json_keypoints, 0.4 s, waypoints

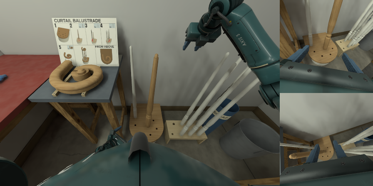R 601 -248 852, 59 -5 -80, -11 -99 -2, 46. L 386 93 360, 72 -50 -48, -57 -82 -1, 110. Base. Head 0 46. Camera 110 0 1038, 70 0 -72, 0 -100 0
{"right": {"points": [529.8, -241.7, 948.4, 604.4, -214.9, 852.5, 597.3, -280.3, 851.2]}, "left": {"points": [299.2, 152.8, 416.6, 348.8, 39.6, 358.9, 423.3, 146.1, 360.3]}, "base": [0.0, 0.0, 0.000], "head": [0.000, 0.798]}

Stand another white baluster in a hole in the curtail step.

{"right": {"points": [479.3, -365.5, 951.8, 552.1, -355.4, 851.4, 530.1, -417.4, 850.8]}, "left": {"points": [299.5, 152.5, 416.8, 349.2, 39.3, 359.0, 423.7, 145.8, 360.5]}, "base": [-0.1, -0.1, 0.000]}
